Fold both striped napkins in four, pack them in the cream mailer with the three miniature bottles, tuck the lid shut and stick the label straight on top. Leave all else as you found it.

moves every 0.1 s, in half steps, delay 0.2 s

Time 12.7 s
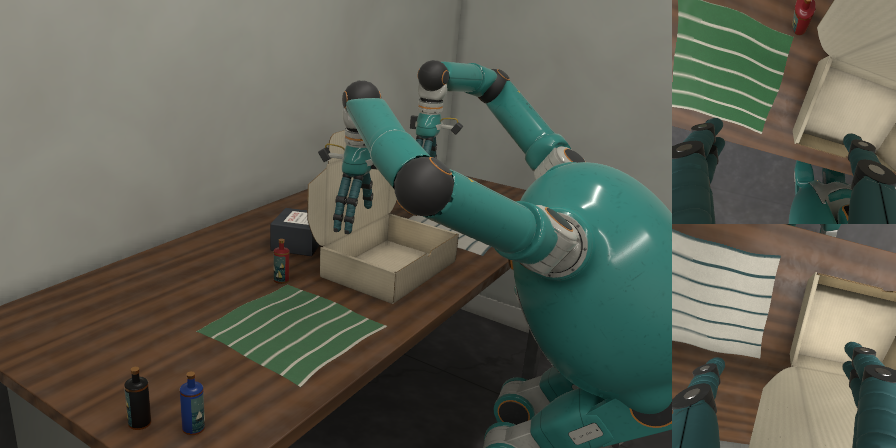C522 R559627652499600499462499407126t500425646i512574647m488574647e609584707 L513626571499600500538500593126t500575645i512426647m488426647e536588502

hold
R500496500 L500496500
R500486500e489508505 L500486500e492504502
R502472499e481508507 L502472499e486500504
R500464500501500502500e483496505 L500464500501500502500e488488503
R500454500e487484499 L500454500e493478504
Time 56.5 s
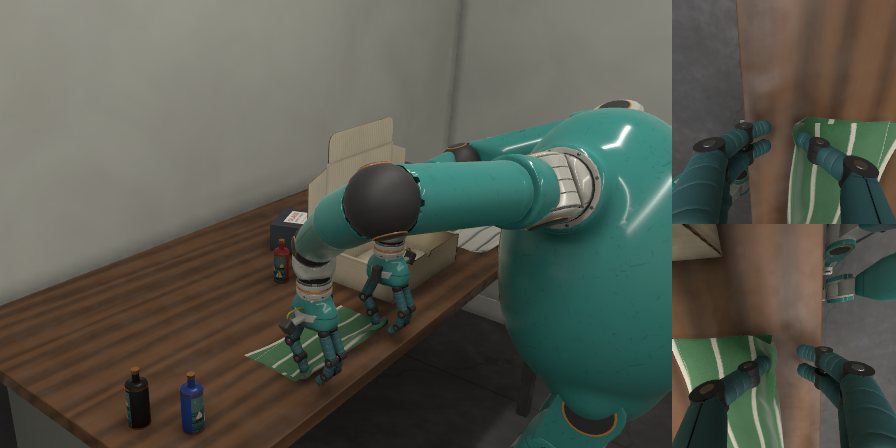C522 R529669539502600499578498437028t500477645i512522647m488522647e571606602 L495669497501600499422502563027t500523645i512478647m488478646e515570438

R500414502 L500414500
R500418502 L498420500
R500438502 L498440500
R500460502 L498460500
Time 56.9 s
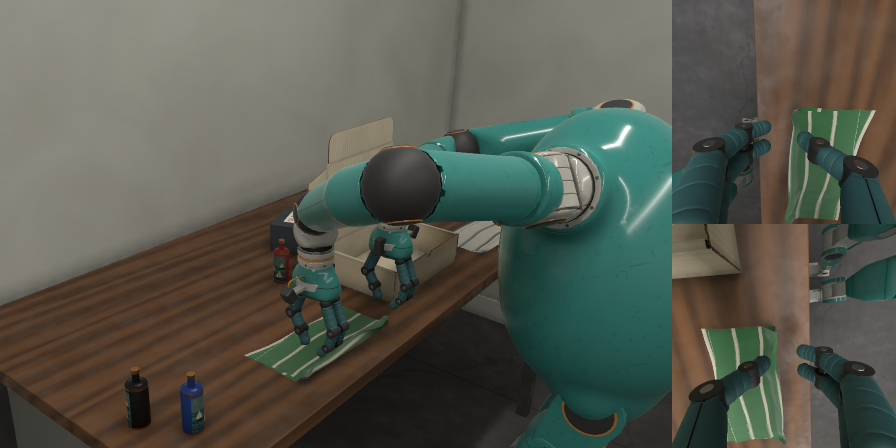C522 R529652540501600499578498437028t500477645i512522647m488522647e569597604 L495652497501600499422502563028t500523645i512478647m488478646e521563434

R500480500 L500482500
R498494500 L498494500
hold
L500500500
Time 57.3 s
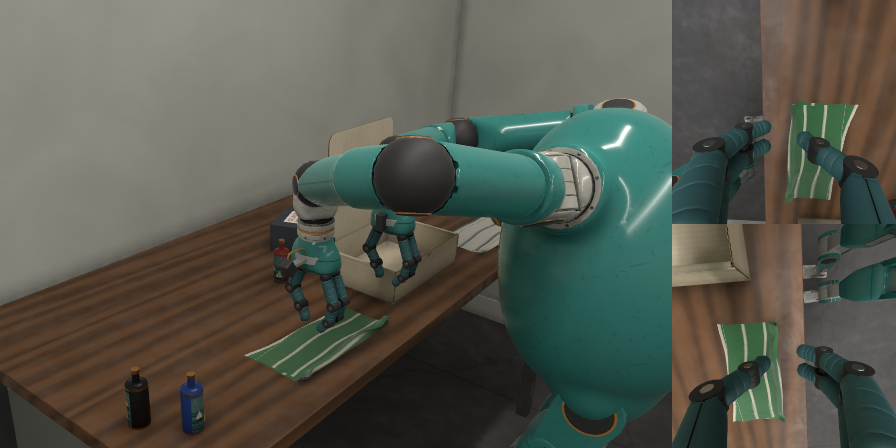C522 R529644540502600499578498437028t500477645i512522647m488522647e568594604 L494644497501600498422502563028t500523645i512478647m488478646e522561433

hold
hold
R512500517498494500500t500496500i500504500m500504500 L500502504500506500500t500505500i500496500m500496500
R524498540496488500500t500492500i500508500m500508500e517516550 L501502512500514500500t500508500i500492500m500492500
R539496570490480499500 L502502522500526500500
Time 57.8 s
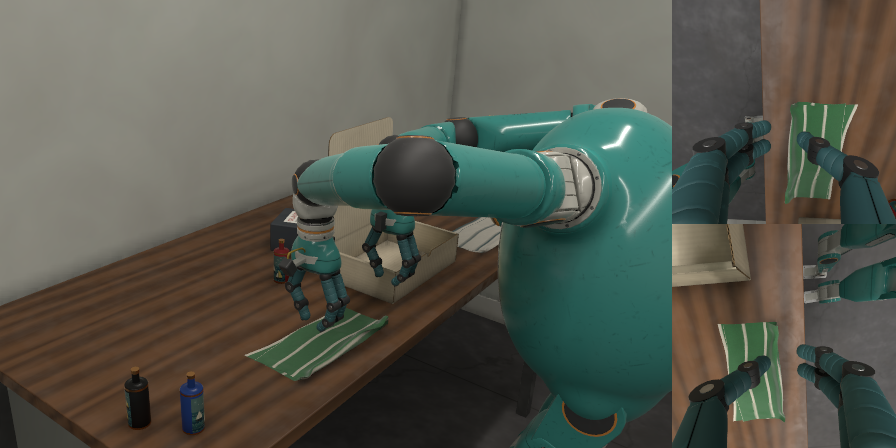C522 R530644541502600498579498439029t500476645i512523647m488523647e569594606 L494644497501600499423502564029t500524645i512477647m488477646e522561433

R554496593488470497500 L503502528500536500500
R561496606486466497500 L503500530500540500500
R566494610486466497500 L503502532502544500500t500501500
R568494612485464495500 L503504532502544500500e476508523
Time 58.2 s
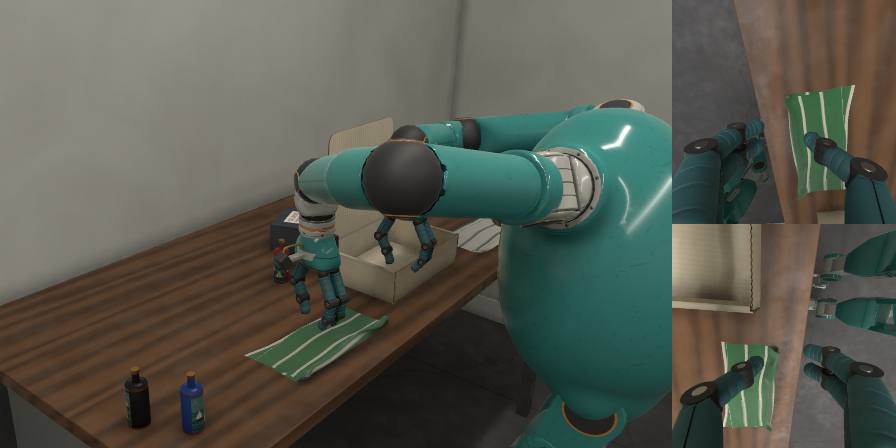C522 R541643560503599490590493456043t500469645i512530647m488530647e579599628 L495645503501600498442502581043t500531645i512470647m488470646e518563436

R568496614485464495500 L503504532500544498500e478504522
R566496614485464495500 L503502532500544500500
R566496614485464495500 L505502532500544500500
R566494612488464497500 L503500532500544500500
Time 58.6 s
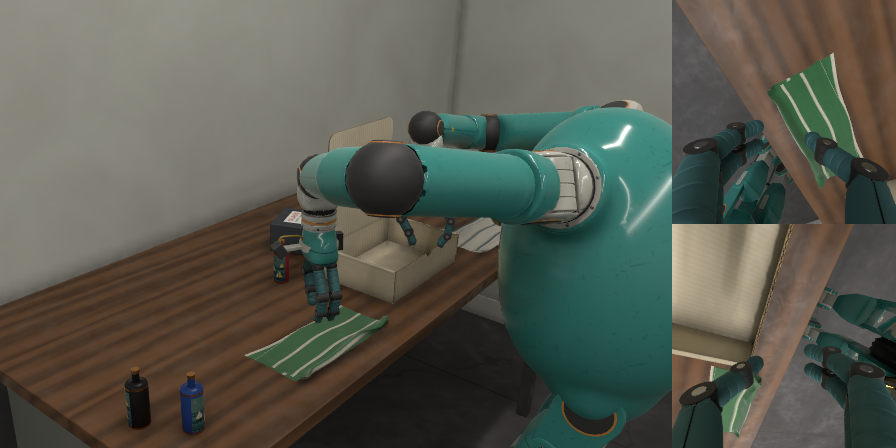C522 R556642585509598480598488483044t500469645i512530647m488530647e601601650 L496645510501600498472502596044t500531645i512470647m488470646e514565441

R566498610490462499500 L503502532500544500500
R564502612496462502500 L503504532502546500500
R564504612503460506500 L503502532502544500500
R566508612507460509500 L505502532500544500500
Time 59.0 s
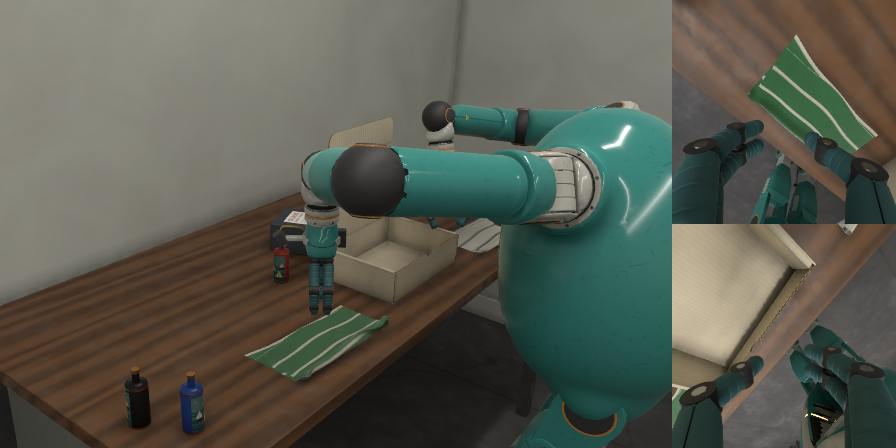C522 R570642610515596477599488512044t500469645i512530647m488530647e625599662 L496646517500600498507502600044t500531645i512470647m488470646e509568446

R566510612509460511500 L505502532500544500500
R566510610509458511500 L503504532500544500500
R564510610509458511500 L501504532500544500500e485502528
R564510612511460513500 L503506530500540500500
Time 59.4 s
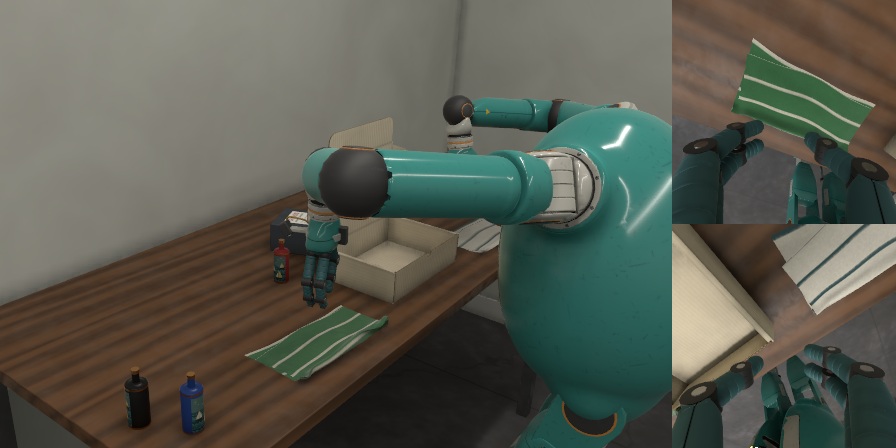C522 R585644635512598487591494541044t500469645i512530647m488530647e649592666 L497646524499600498540502592044t500531645i512470647m488470646e506570452

R566510610511460513500 L505512526500534500500
R563512606509460511500 L504524518500524500500
R559516601509464511500 L501536510502514500500
R546532578507472509500 L500546504
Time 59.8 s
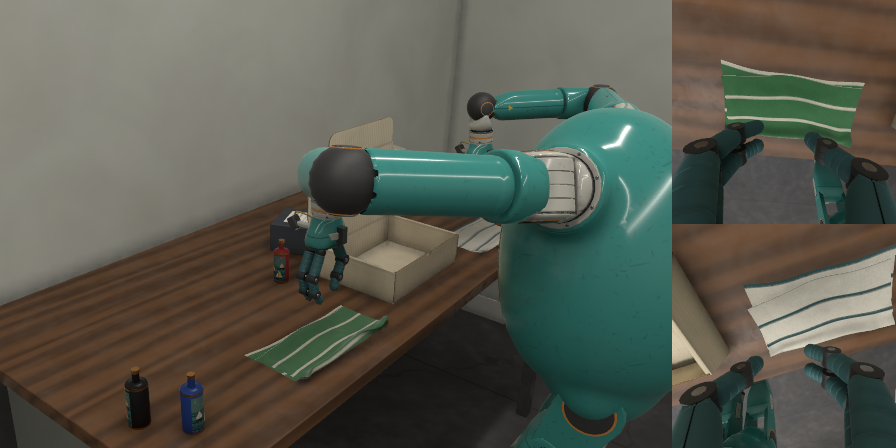C522 R599646660506600497575498566044t500469645i512530647m488530647e670582663 L498649530499600498562502578044t500531645i512470647m488470646e503572458

R532548553507480505500 L500548500500502500500
R515564527504488504500 L500550500
R503570510 L498546500
R500558502 L500534498
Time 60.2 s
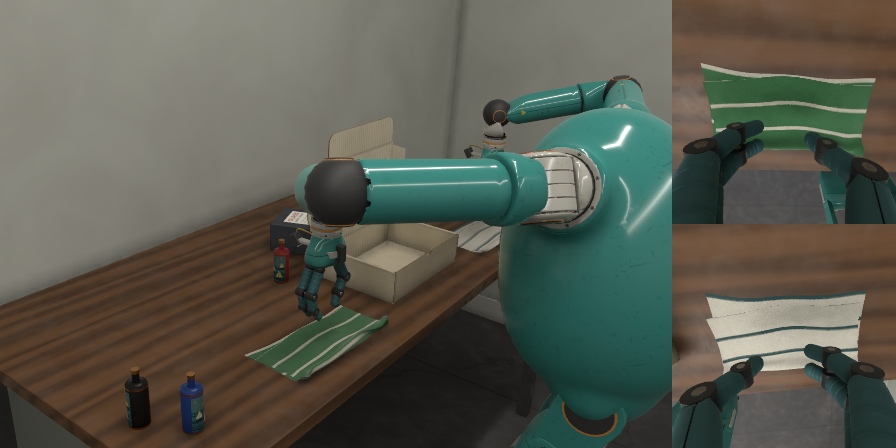C522 R606656673501600501564498577044t500469645i512530647m488530647e678579660 L498660530499600499565502576044t500531645i512470647m488470646e501578460

R500538500 L500522500
R500516498 L500510500
hold
hold
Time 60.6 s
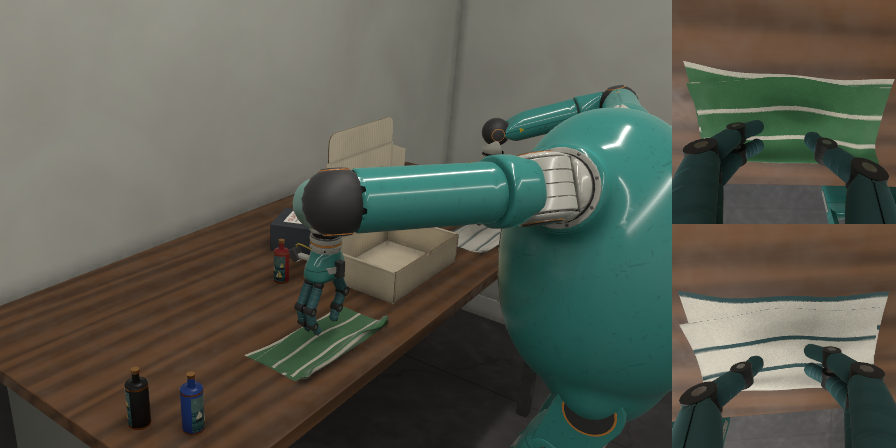C522 R606665673501600502563498577044t500469645i512530647m488530647e677584661 L498665530499600499565502576044t500531645i512470647m488470646e501580461

hold
hold
hold
L500498500
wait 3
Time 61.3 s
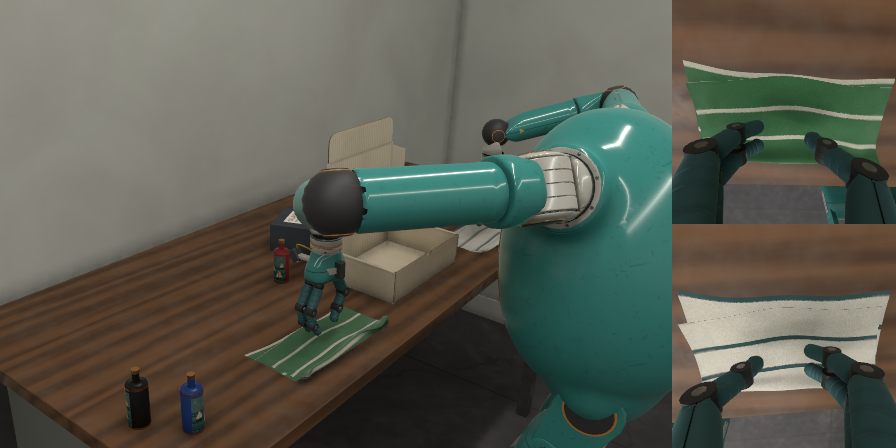C522 R606665673501600502563498577044t500469645i512530647m488530647e677584661 L498665530499600499565502576044t500531645i512470647m488470646e501580460

R502506500500502500500 L498508502
R502520502500504498500 L498520502
R504528502498506498500 L498528502
R504526502 L500526504
R502520502 L500520502
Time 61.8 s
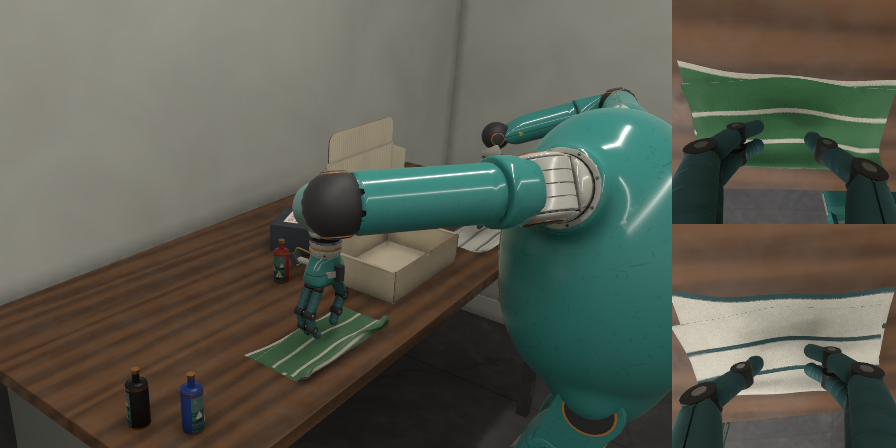C522 R607669673502600501566498576044t500469645i512530647m488530647e676587661 L498669531499600499565501576044t500531645i512470647m488470646e501582462

R502514500 L500514500
R502510500 L500512500
R500508500 L500510500
R500508500 L500506500
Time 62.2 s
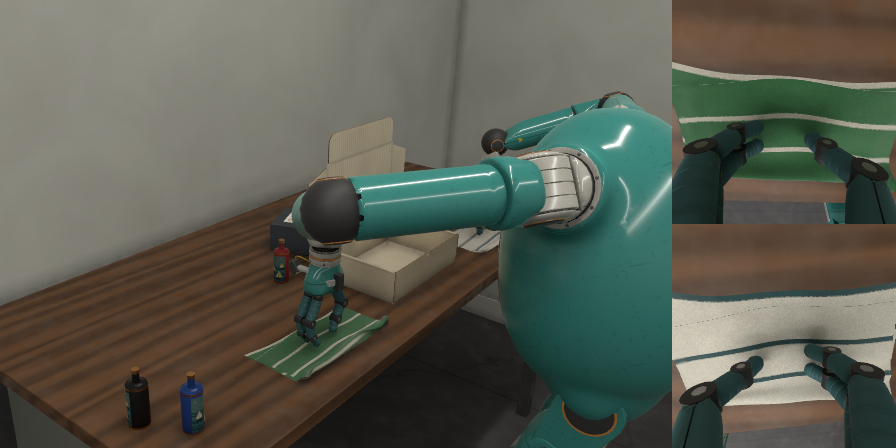C522 R608672673501600501566499575044t500469645i512530647m488530647e676588661 L498672531499600499565501576044t500531645i512470647m488470646e500584462

R500508500 L500506500
R500508500 L500506500
R500508500 L500506500
L500508500
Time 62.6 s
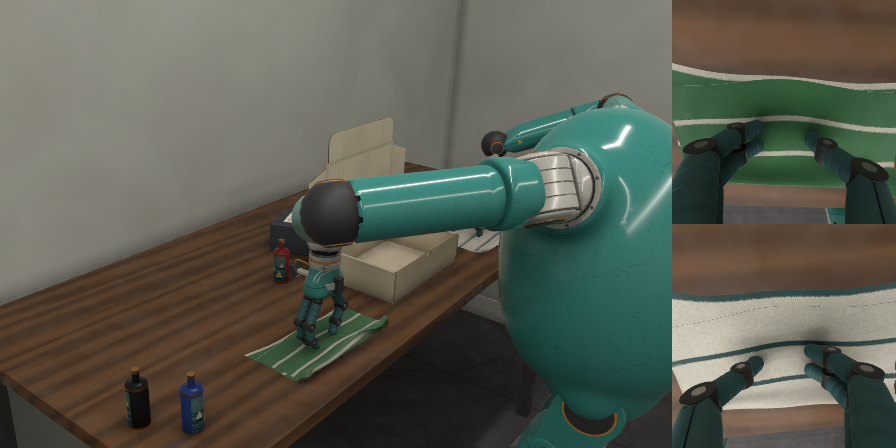C522 R607674673501600501566499575044t500469645i512530647m488530647e676589661 L498673531499600499565501576044t500531645i512470647m488470646e500585463

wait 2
Rt500504500i500495500m500495500 Lt500496500i500505500m500505500
R500506500 L500504498
Rt500504500i500495500m500495500
R500504500t500504500i500495500m500495500 Lt500496500i500505500m500505500
